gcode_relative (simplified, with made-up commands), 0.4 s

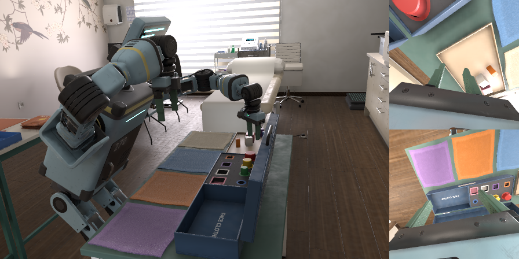R 390 -186 367, 0 0 -100, 0 100 0, 110. L 603 290 124, 3 11 -99, -73 68 5, 44. Base. Camera 796 -1159 654, -30 90 -32, 95 29 -7

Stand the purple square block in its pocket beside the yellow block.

T2 G91 G1 X-0.2 Y78.6 Z-3.9 A1.2 B-1.5 C12.5 S46.7
